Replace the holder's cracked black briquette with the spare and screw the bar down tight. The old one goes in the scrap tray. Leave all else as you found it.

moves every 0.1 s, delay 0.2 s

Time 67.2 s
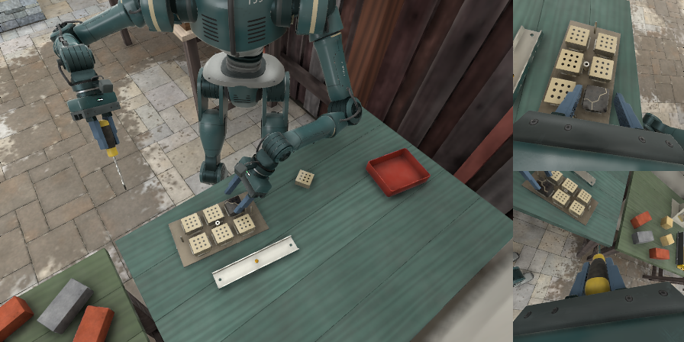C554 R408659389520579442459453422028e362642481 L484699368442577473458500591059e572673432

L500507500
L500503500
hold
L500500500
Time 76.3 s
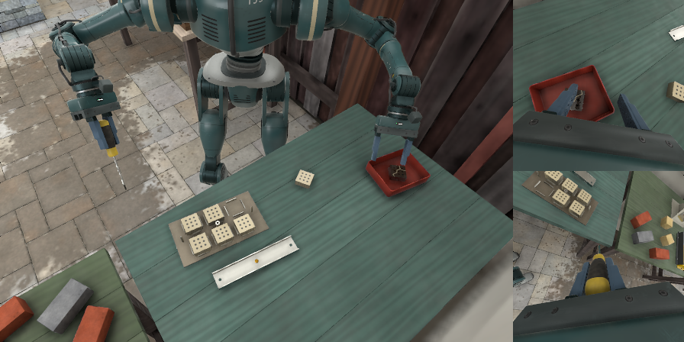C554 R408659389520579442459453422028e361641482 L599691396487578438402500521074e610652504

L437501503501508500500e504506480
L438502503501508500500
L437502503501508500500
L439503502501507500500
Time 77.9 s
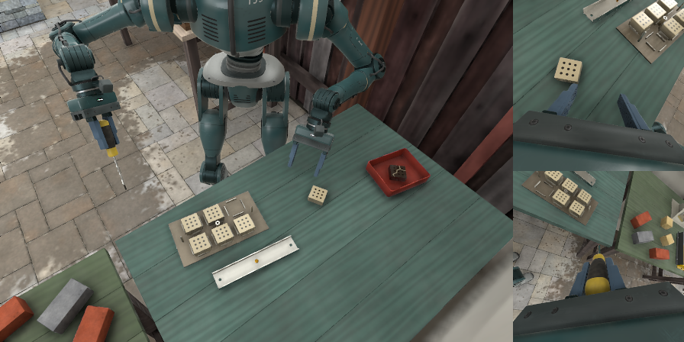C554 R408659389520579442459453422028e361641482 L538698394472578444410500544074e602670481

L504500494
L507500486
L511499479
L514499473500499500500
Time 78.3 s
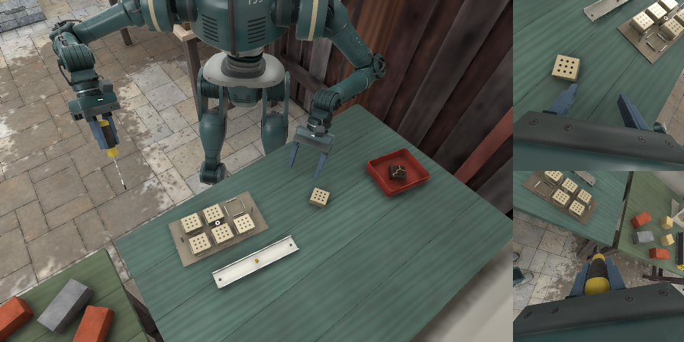C554 R408659389520579442459453422028e361641482 L539699393472578444410500544074e602670480

L516500471500498500500
L515500472
L512500477
L508500484
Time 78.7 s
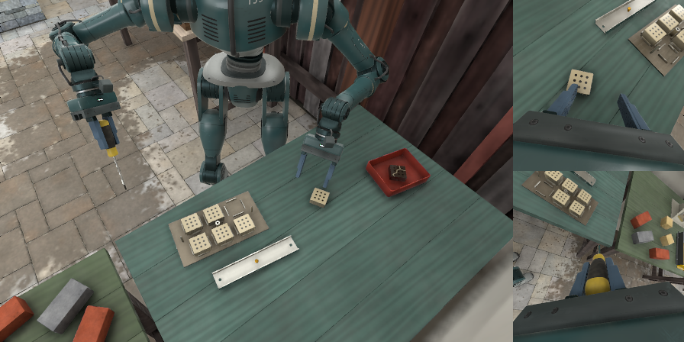C554 R408659389520579442459453422028e361641482 L544698383473578444410500543074e603670473

L505500491500499499500
hold
L501500499
hold
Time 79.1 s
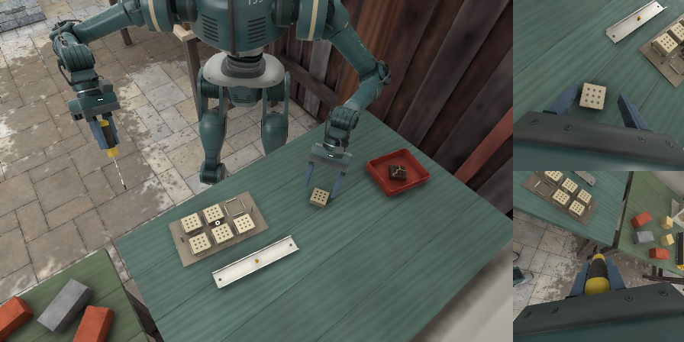C554 R408659388520579442459453422028e361641482 L548698375474579444410500543074e603669468

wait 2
L502504498
L503508496500500501500
L503510496
L501511498499500500500
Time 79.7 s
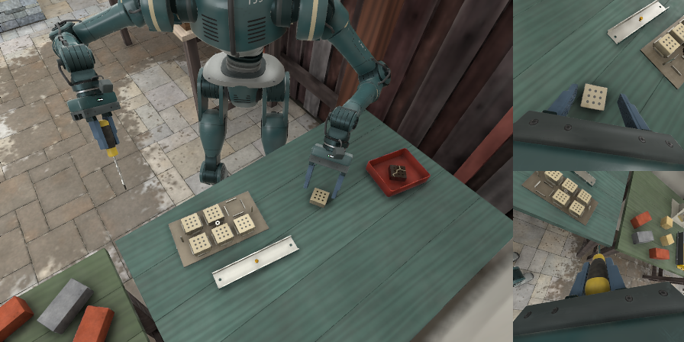C554 R408659389520579442459453422028e361641482 L549699374474579444409500542074e602669468

L500511500
L500510500
L500507500
L500503500
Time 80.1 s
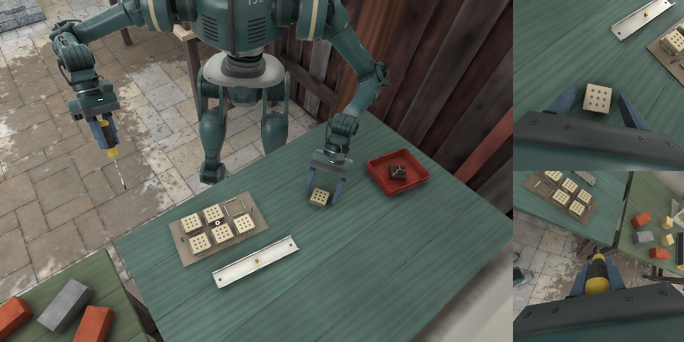C554 R408659389520579442459453422028e361641482 L549704373474578443409500542074e601671469

hold
hold
L500500500500500500494
hold
L500500500500500500494
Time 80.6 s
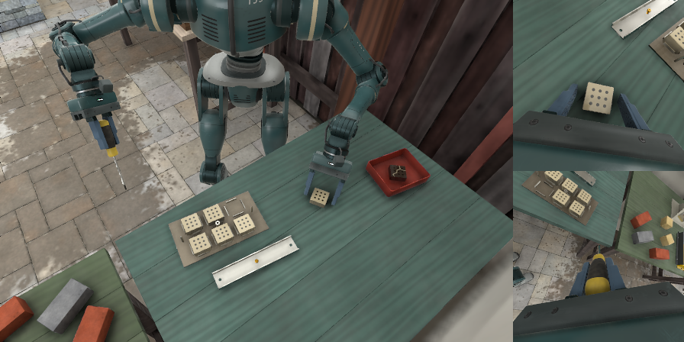C554 R408659389520579442459453422028e361641482 L549705373474578443409500542074e601671469

L500500500500500500494
L500500500500500500494
L500500500500500500494
L500500500500500500494
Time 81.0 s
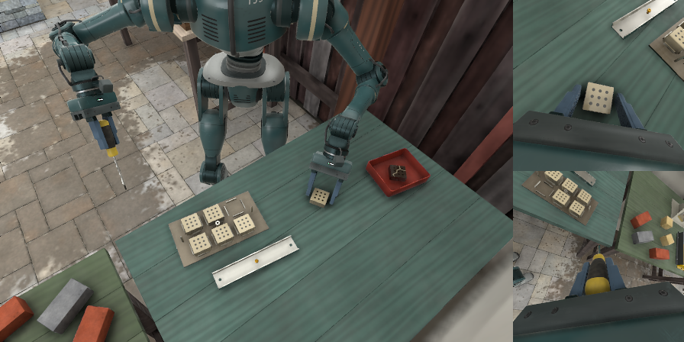C554 R408659389520579442459453422028e361641482 L549705373474578443409500542062e601671469

L500500500500500500494
L500500500500500500494
L500500500500500500494
L500500500500500500494
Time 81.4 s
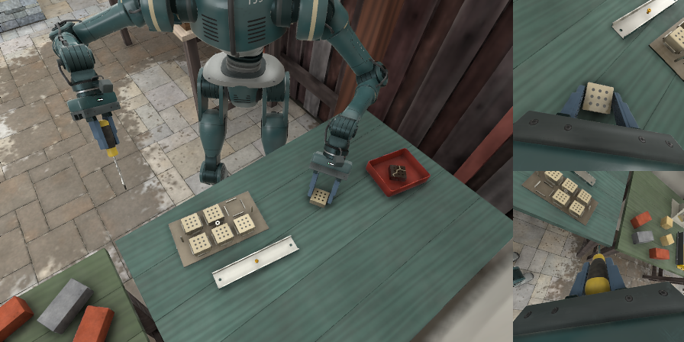C554 R408659389520579442459453422028e361641482 L549705373474578443409500542047e601671469

hold
L500495500500500500494
L500487500
L498477500
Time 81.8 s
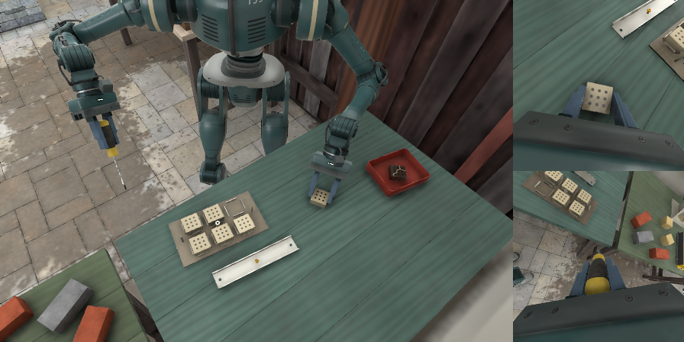C554 R408659389520579442459453422028e361641482 L549705373474578443409500542046e601671469

L495469500500501500500
L482470498500506500500
L462479497501513500500
L446489496501517500500
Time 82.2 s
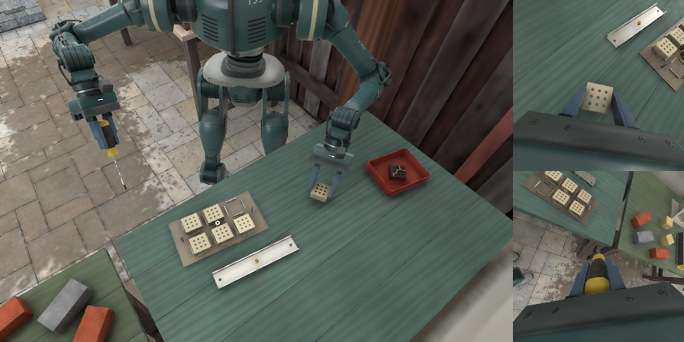C554 R408659389520579442459453422028e361641482 L548695373473578444410500543046e603669467

L439496495500519501500
L437499495500519501500
L438499496500519500500
L439499496500519500500
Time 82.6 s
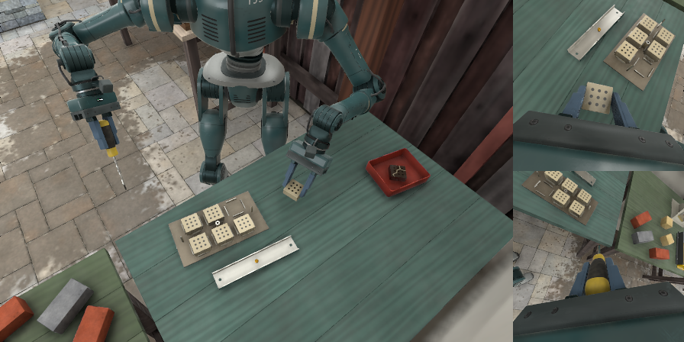C554 R408659389520579442459453422028e361641482 L524691372460578453424500565046e596672453

L438499496500520501500
L442501496500519501500e461503471
L447505496500516500500
L460509496500511500500
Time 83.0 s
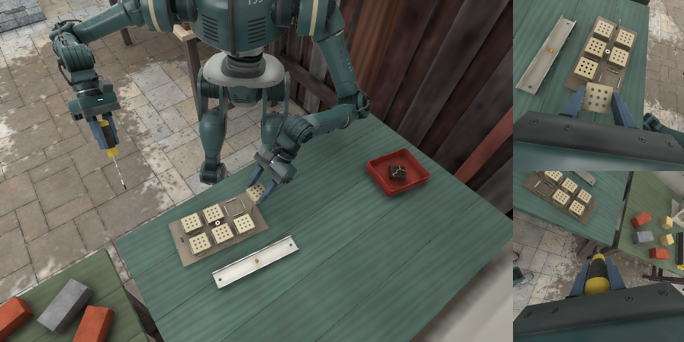C554 R408659388520579442459453422028e361641481 L495691370447579468448500585046e576674435

L479511497500505501500
L493510498
L499507499500500500500
L500503499
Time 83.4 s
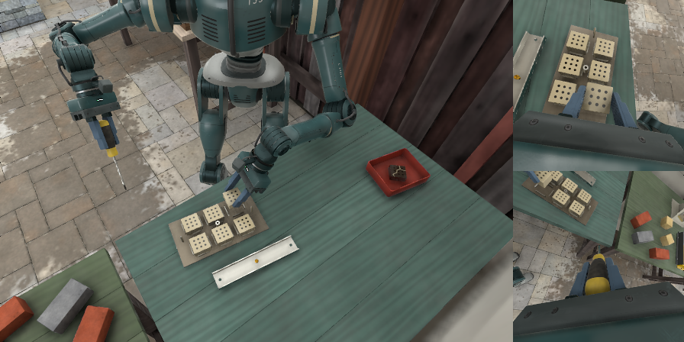C554 R408659388520579442459453422028e361641481 L483695369444578474457500590046e568675431

hold
hold
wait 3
L501506500
L502513499
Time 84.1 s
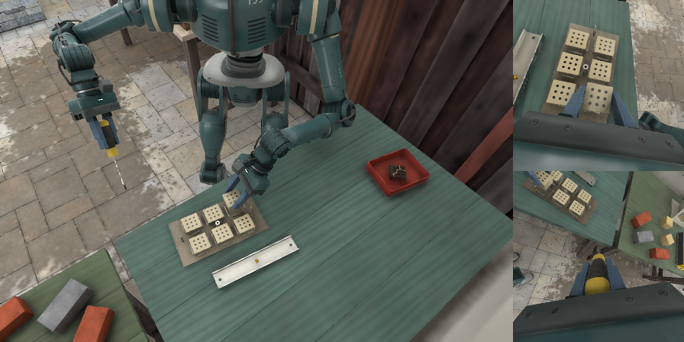C554 R408659389520579442459453422028e361641482 L483695369444579474457500590046e568675431

L502515499
L501513500
L500508501
L500504500
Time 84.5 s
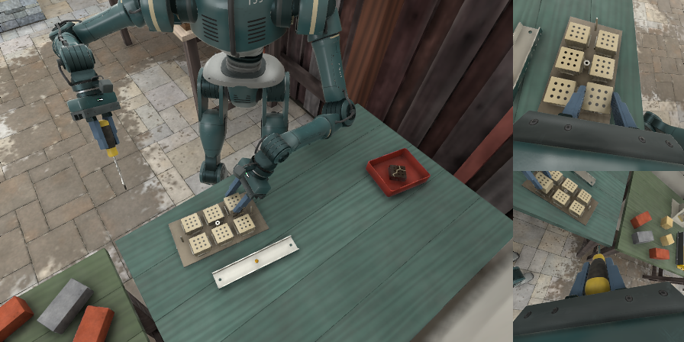C554 R408659388520579442459453422028e361641482 L484700368444579474457500590046e568676433

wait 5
L500500500
L499501500
L499503500
L500504500
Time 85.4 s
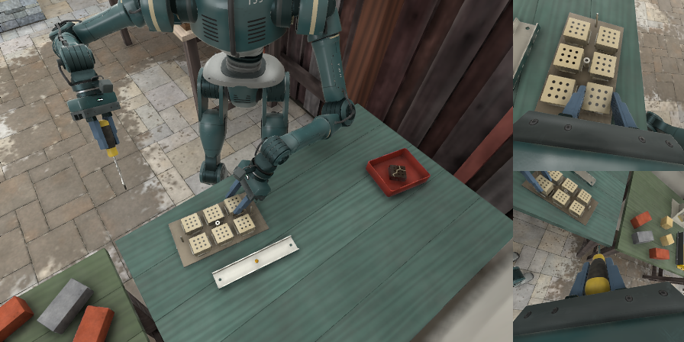C554 R408659389520579442459453422028e361641482 L484702368444579474457500590046e568676434

L500503500
L500503500
L500503500
L500504501
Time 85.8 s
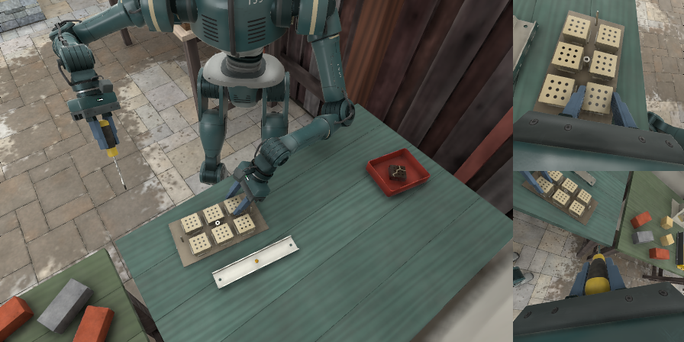C554 R408659389520579442459453422028e361641481 L484704368444579474457500590046e568677434

L500500500
hold
hold
hold
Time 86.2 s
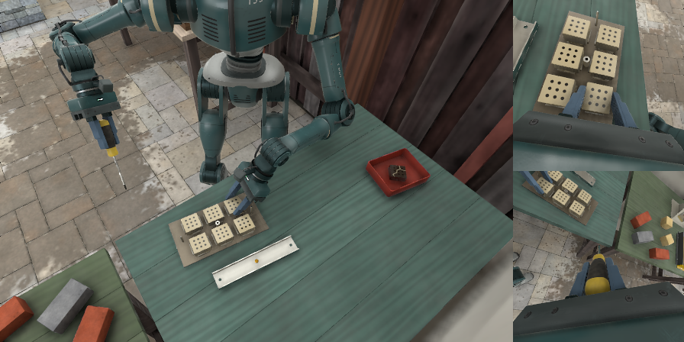C554 R408659389520579442459453422028e361641482 L484704368444578473457500590046e568677434

hold
hold
L500500501500500500512
hold
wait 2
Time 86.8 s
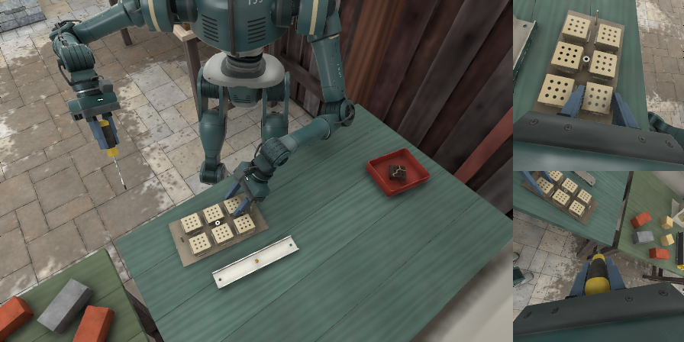C554 R408659389520579442459453422028e361641482 L483704368444579473457500590058e568677434

L500498500
L500491500
L501482499
L502476497
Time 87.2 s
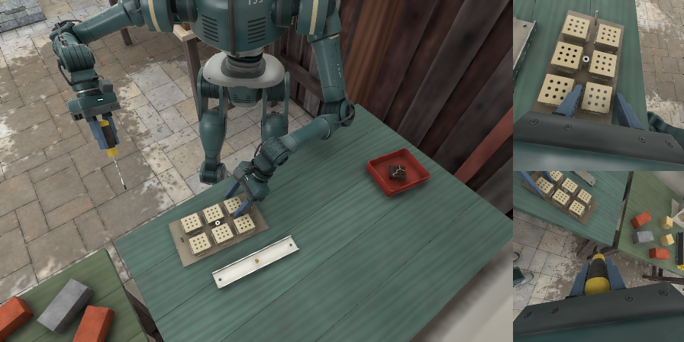C554 R408659389520579442459453422028e361641482 L483703369444579474457500590058e568677434

L504476492500500500516
L513481476
L522490461500500501500
L526495453
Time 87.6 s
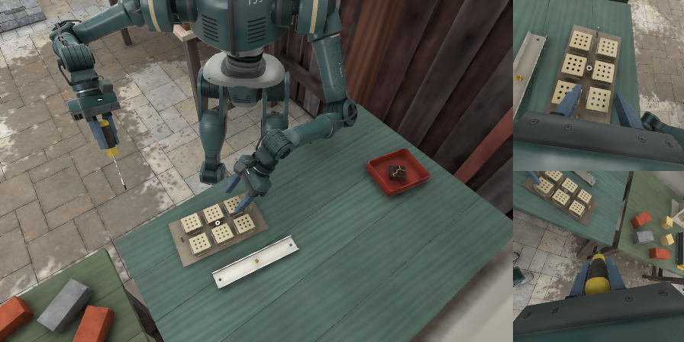C554 R408659389520579442459453422028e361641482 L486693364444579473457500590070e569672429

L527496451
L527496451
L525499453
L519505459
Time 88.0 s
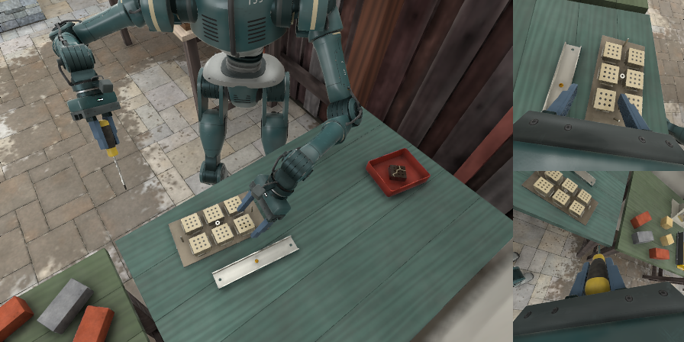C554 R408659389520579442459453422028e361641482 L496691346443578474458500591074e569667422

L512511467499499500500
L503514481
L498514492
L496509498
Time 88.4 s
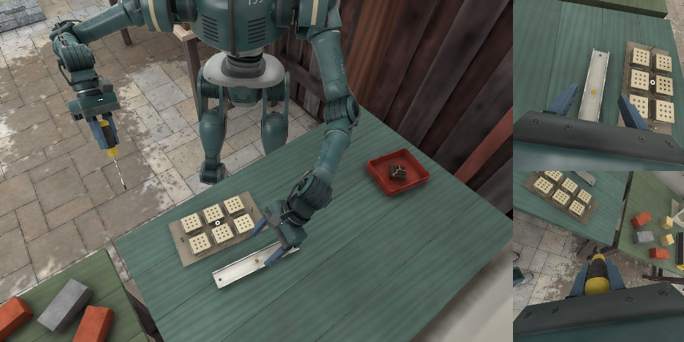C554 R408659388520579442459453422028e361641482 L502695329443578473457500591074e563658413

L498504499500500500500
hold
hold
hold
